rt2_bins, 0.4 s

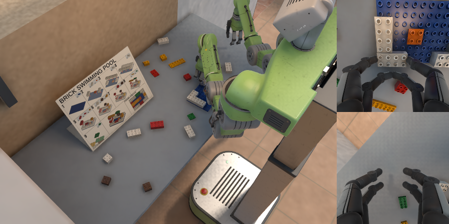R 472 -503 70, 0 0 -100, -77 63 0, 45, tips 18 -31 147, 18 30 147, -18 31 147, -18 -31 147. L 450 -185 29, 0 0 -100, -9 100 0, 56, tips 19 34 146, 18 -38 146, -18 -5 139, -18 4 139. Base. Camera -88 746 1249, 36 -44 -82, -77 -64 0

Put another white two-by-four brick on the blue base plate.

0 128 128 128 128 128 128 164 128 128 128 128 128 128 128 128 128 128 128 128 127 129 118 128 128 128 171 128 128 128 128 128 128 128 128 128 128 128 128 128 128 128
